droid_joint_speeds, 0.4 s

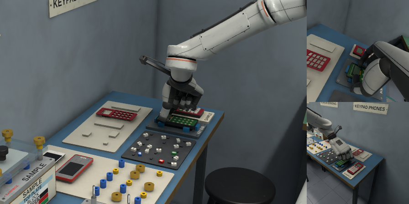R joints -4 17 108 -65 62 108, 646 -86 31, 23 3 -97, 6 -100 -2, 18, tips 24 39 155, 24 94 156, 9 63 91, -15 60 82, -31 58 74. Torso joints 425. Base. Camera 42 1292 705, 40 -83 -38, -89 -45 5

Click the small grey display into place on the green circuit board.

[0.04, -0.01, -0.04, 0.13, -0.02, -0.12, 0.98, 0.000, 0.000, 0.000, 0.000, 0.000, 0.000, 0.000, 0.000, 0.000, 0.000, 0.000, 0.000, 0.000, 0.000, 0.000, 0.000, 0.000, 0.000, 0.000]
